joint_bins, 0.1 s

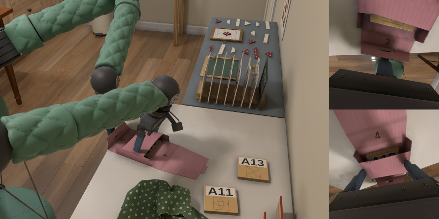R joints 106 11 -106 86 -56 83 76, 724 154 44, -31 2 -95, -11 -99 2, 107. L joints 117 47 -118 129 99 -73 70, 586 162 16, 1 0 -100, -12 -99 0, 0. Torso joints 459. Camera 1096 -619 765, -30 76 -58, 93 37 0

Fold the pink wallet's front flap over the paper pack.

128 128 128 128 128 128 128 250 127 127 128 126 128 128 127 0 128
